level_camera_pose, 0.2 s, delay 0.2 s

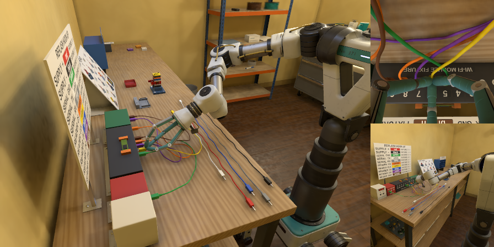R -137 512 667, -78 55 -28, 2 -42 -91, 0, tips 0 -7 199, 5 3 199, -3 1 200. Base. Camera 567, 0 53 85, 100 0 0
R466628417422555472502458409000t500500500i500500500m500500500 B500500500

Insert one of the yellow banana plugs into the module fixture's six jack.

R463627416t500506498i491495496m509495496
